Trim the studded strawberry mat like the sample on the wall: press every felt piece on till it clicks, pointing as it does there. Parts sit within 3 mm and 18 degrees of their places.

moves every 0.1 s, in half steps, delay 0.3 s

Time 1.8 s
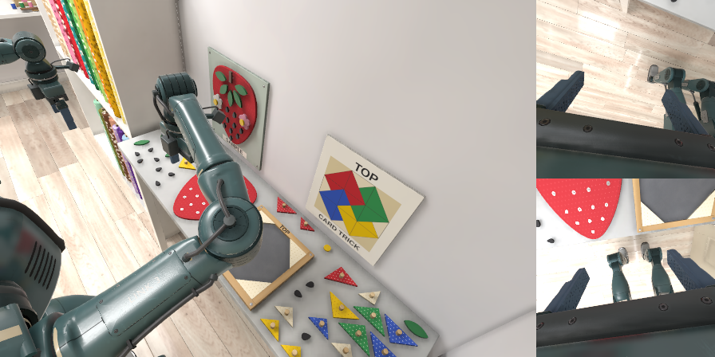C545 R462620371501600500571499430110e494583305 L352634435500600500571500430110e294583388

hold
B505500499
B516500495
B532500490
B546500486
B556500484
B559500483
B556500484
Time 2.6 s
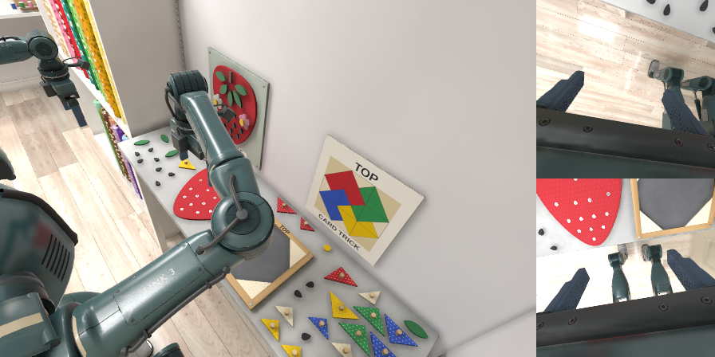C545 R469620375501600500570499428110e498583308 L361633442500600500570500428110e299583394

B548499486
B535499489
B519500494
hold
hold
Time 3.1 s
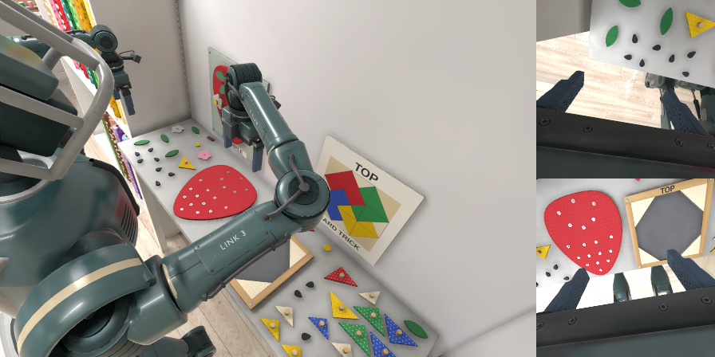C545 R495620391500600499566499425110e519583322 L390634463500600500565500424110e326583418

hold
hold
hold
hold
hold
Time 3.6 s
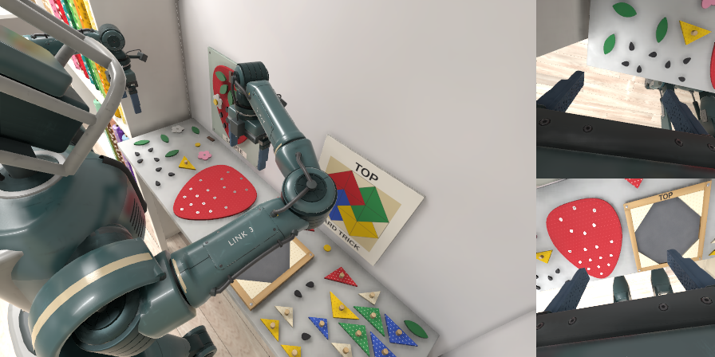C545 R497620391501600500565499424110e523583324 L392634465500600500565500424110e330583422

R510502481e511492476
R521508457500498500500e524486451
R536520427e541500421
R545534406500496502500e547518404
R550548397500496502500
R548556400500496500500
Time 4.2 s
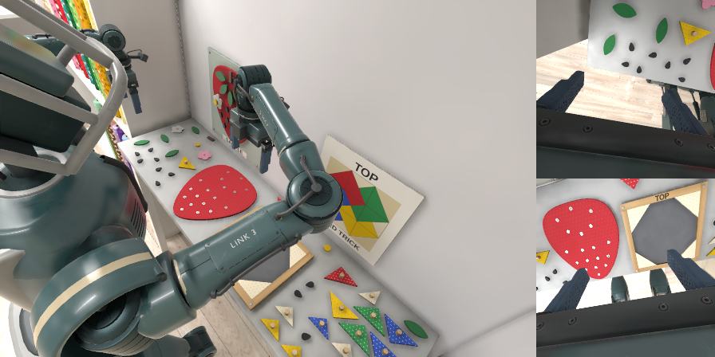C545 R499621388501600500565499424110e525582319 L392634465500600500565500424110e330583422

R547560404
R545560406498496500500
R547558402
R548554400500496500500
R550542397500496500500
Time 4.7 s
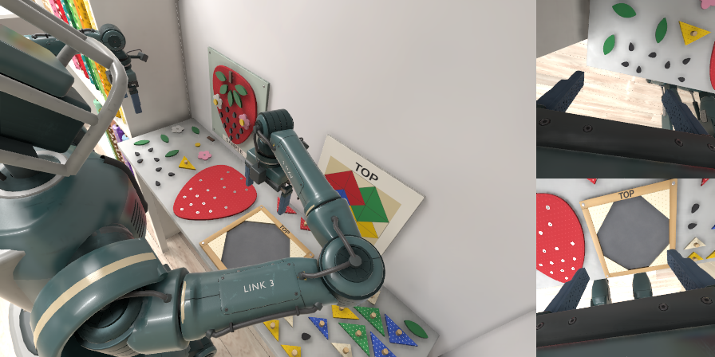C545 R511633363500600501568500426110e536590292 L392634465500600500565500424110e330583422

R550528395500496500500e476514380
R545512408e472506399
R535504425498498500500e473502423 Le500500500
R524502451498498498500
R517500470
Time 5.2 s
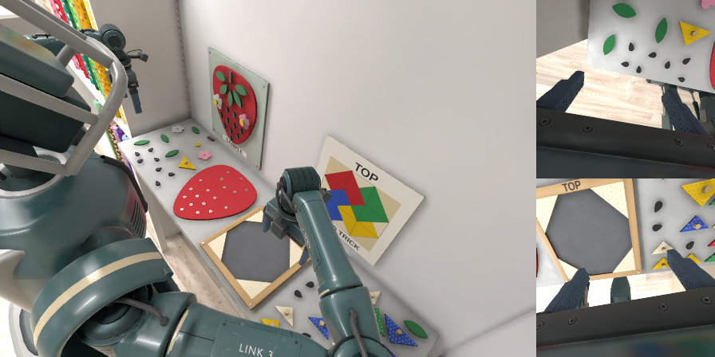C545 R524645336500600501570501429110e534598262 L393634465500600500565500424110e330583422

R508498485
hold
hold
hold
L500502500
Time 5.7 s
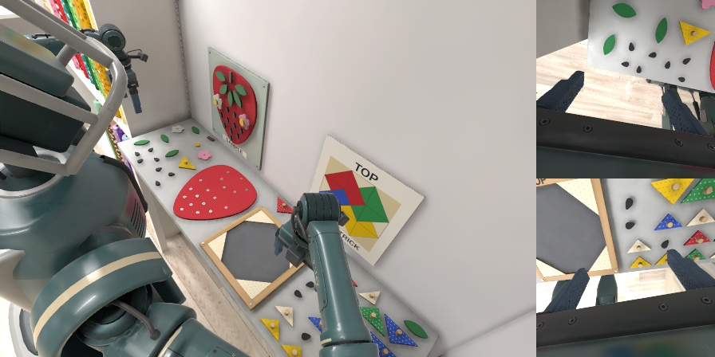C545 R530646324501600500571500430110e529598249 L392634465500600500565500424110e330583422

L506514499498498500500
L514534496496496498500e506528513
L527556493496492497500e509552521
L543570487494492499500e518568530
L562580480494494499500e533572540
L580580474e547574543
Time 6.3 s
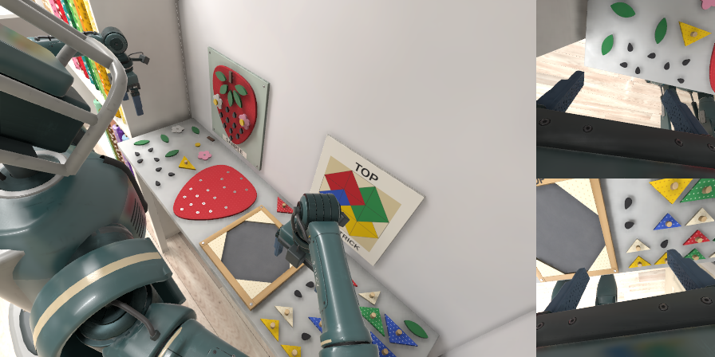C545 R530646324501600500571500430110e529598249 L394637464500600498566499425110e331586424

L593572469500500500500e558570545
L596560464502504502500e568558542
L593542467506506501500e571540538
R500500500 L577530471508506501500e560524529
L554518477508506501500e543512519
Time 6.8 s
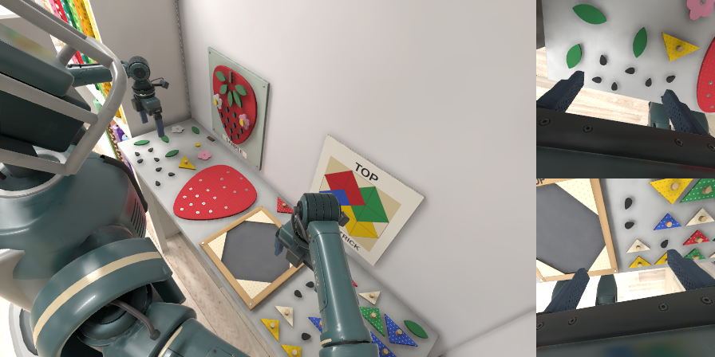C545 R530646324501600500571500430110e529598249 L411656459501600494569495428110e340604433

L531508486
hold
hold
L500500500
hold
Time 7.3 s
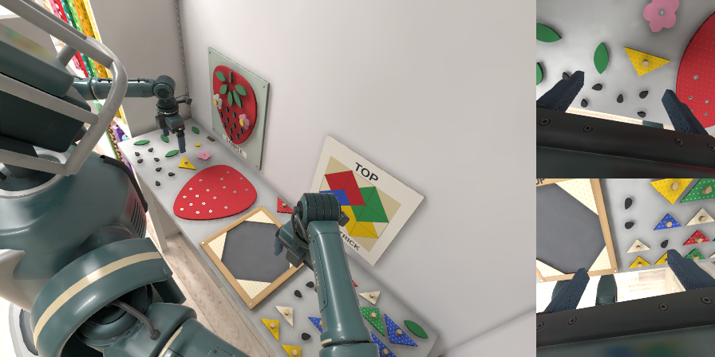C545 R530646324501600500571500430110e529598249 L428663452500600500565500424110e354611440

L500502502500502500460
L495504507500510500460
L490510513500522500460
L481522524500536500460
L478536531500548500465
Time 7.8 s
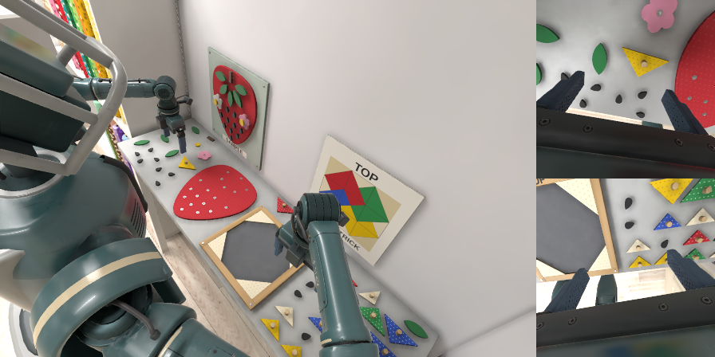C545 R530646324501600500571500430110e529598249 L428663452500600500565500424105e354611440

L474546535500552500500
L476552533500550500500
L481550526500542500500
L486546520500532500500
L491536511500518500500
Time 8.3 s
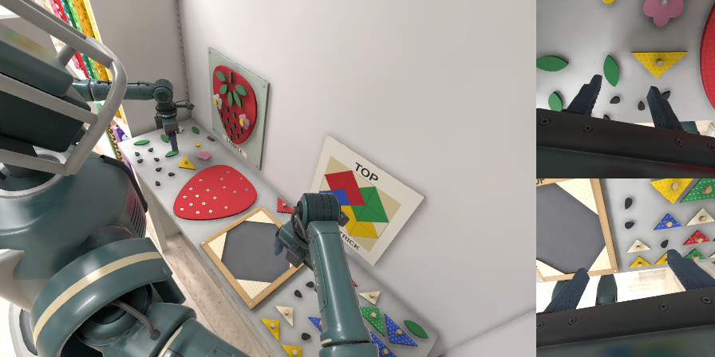C545 R530646324501600500571500430110e529598249 L424670458500600500537500407060e351611439

L497524504502508500500
L500512500
L502504500500500500500
hold
hold
